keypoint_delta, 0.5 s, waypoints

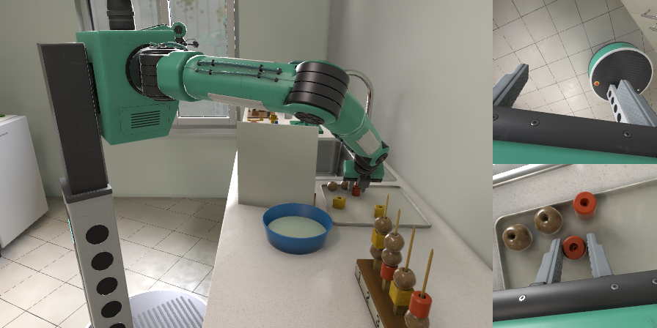R 351 468 999, 7 82 57, 99 0 -13, 30. L -313 192 1702, 0 100 0, 55 0 -84, 110. Base. Camera 1409, 0 36 93, 100 1 0

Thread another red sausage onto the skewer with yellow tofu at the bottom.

R500508499506500501495500503 L499500500501500500501500500 B500500500
